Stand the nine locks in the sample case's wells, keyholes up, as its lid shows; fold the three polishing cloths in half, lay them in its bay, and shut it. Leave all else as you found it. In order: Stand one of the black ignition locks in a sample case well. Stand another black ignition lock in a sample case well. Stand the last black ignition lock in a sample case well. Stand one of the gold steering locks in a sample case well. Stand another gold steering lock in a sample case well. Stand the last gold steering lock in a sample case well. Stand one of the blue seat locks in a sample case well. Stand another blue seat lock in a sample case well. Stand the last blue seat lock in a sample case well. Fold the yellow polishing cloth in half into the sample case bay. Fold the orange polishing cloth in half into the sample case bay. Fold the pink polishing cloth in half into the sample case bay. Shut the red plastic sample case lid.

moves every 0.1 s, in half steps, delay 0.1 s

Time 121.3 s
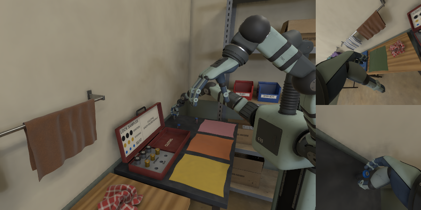C518 R535644625501600500434500575033t512516604i520561606m505561606r492534555e587570550 L535537372500600500599500515080t513510603i518411604m503411605r489410602e612527384

Rt500504500i500494500m500494500
Rt500504500i500494500m500494500
Rt500504500i500494500m500494500
Rt500504500i500494500m500494500
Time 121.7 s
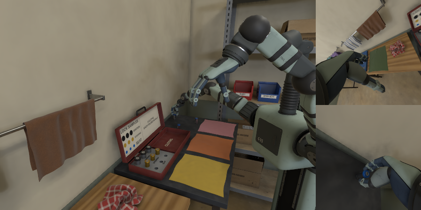C518 R535644625501600500434500575021t513521604i520554606m505554606r492534555e587570550 L535537372500600500599500515080t513510603i518411604m503411605r489410602e612527384

Rt500504500i500494500m500494500
Rt500499500i500493500m500498500
Rt500504499i499498499m500498499
Rt501509498i499497498m500497498r500500498
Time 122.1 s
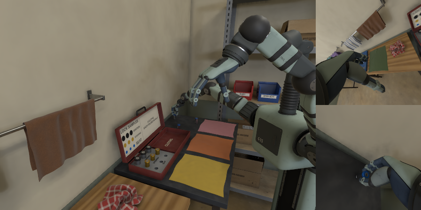C518 R535644625501600500434500575014t513522605i521549606m505550606r492534555e587570550 L535537372500600500599500515080t513510603i518411604m503411605r489410602e612527384

Rt501513497m500496498
Rt501509498m500497498r500500497
Ri499495499m499495498
Rr500500498
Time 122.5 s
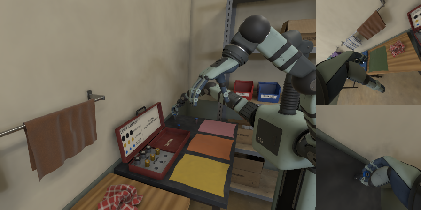C518 R535644625501600500434500575012t513525604i520549605m506550606r492534553e587570550 L535537372500600500599500515080t513510603i518411604m503411605r489410602e612527384

Rt500508498r500500498
Rm500495498r500500498
Rt501509498i499495498r500500498
R502492498r500500498
